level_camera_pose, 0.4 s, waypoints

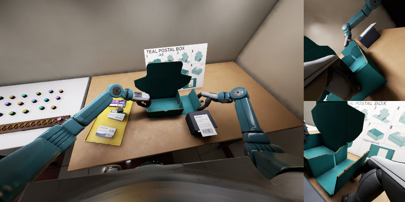R 287 548 366, -51 83 -24, -39 2 92, 33, tips 15 14 124, 14 80 125, 6 44 74. L -28 522 347, 25 96 9, -95 26 -19, 0, tips 14 -34 123, 17 -52 124, 7 -46 61. Base. Head -6 54. Camera 1416, 0 81 59, 100 0 0
R572637342449583476461502592033t500500500i500500500m500500500 L493631337525596509405526481000t500500500i500500500m500500500 B500500500 E500500

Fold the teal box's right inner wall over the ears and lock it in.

R571634342458588478450497586034i503501500 L493634336525597507405526481000t505465482i507532479m500501501
